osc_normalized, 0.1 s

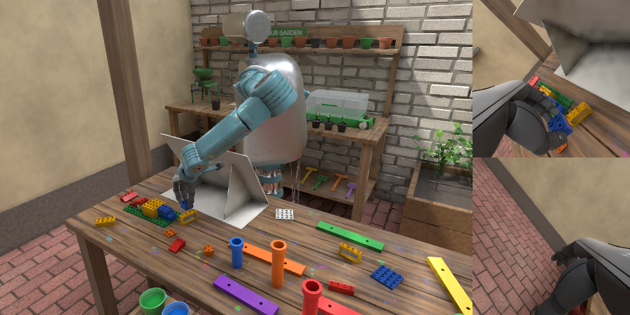R 98 -580 217, 0 0 -100, 97 -26 0, 96, tips 15 -12 123, 21 106 124, 4 106 125. L 283 452 117, -1 0 -100, -72 70 0, 25, tips 16 -26 124, 25 -66 125, 7 -66 125. Base. Camera 34 1312 654, 8 -91 -40, -100 -8 -2

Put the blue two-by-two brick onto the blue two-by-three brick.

[0.000, 0.000, 0.000, 0.000, 0.000, 0.000, -1.00, 0.000, 0.000, 0.000, 0.000, 0.000, 0.000, 0.000, 0.000, 0.000, 0.138, -0.034, -0.002, -0.001, -0.006, 0.047, 0.78, 0.000, 0.000, 0.000, 0.000, 0.000, 0.000, 0.000, 0.000, 0.000, 0.000, 0.000, 0.000]
